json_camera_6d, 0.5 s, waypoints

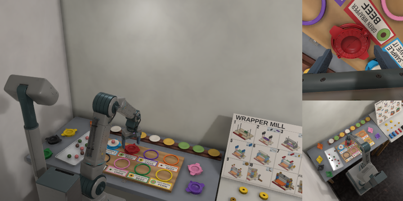R -123 269 1661, -9 84 54, -86 21 -46, 88. Base. Camera 1071, 3 -89 -46
{"arm": {"position": [-0.123, 0.269, 1.661], "rotation": [0.497, 0.507, -0.704, -0.863, 0.206, -0.461], "gripper": 0.088}, "base": [0.000, 0.000, 0.000]}

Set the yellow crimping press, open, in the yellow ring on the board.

{"arm": {"position": [-0.223, 0.221, 1.685], "rotation": [0.128, 0.510, -0.850, -0.991, 0.033, -0.129], "gripper": 0.088}, "base": [0.000, 0.000, 0.000]}
